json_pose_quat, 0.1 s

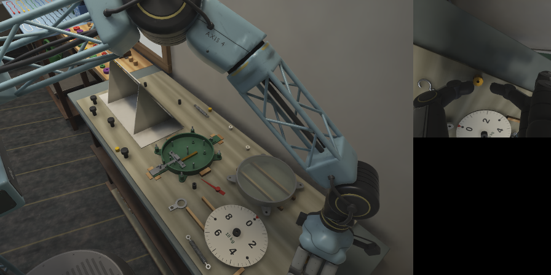R 644 -532 43, -7 -3 -100, -93 -36 8, 30, tips 0 -28 158, 30 119 162, 0 26 160, -30 118 163. Camera 268 -573 722, 46 56 -69, 78 -63 1
{"arm": {"position": [0.644, -0.532, 0.043], "rotation": [0.034, 0.825, -0.564, -0.022], "gripper": 0.030, "thumb": [0.000, -0.028, 0.158], "index": [0.030, 0.119, 0.162], "middle": [0.000, 0.026, 0.160], "ring": [-0.030, 0.118, 0.163]}}

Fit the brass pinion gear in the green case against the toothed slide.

{"arm": {"thumb": [0.000, -0.027, 0.158], "index": [0.030, 0.122, 0.159], "middle": [0.000, 0.025, 0.160], "ring": [-0.030, 0.121, 0.160]}}
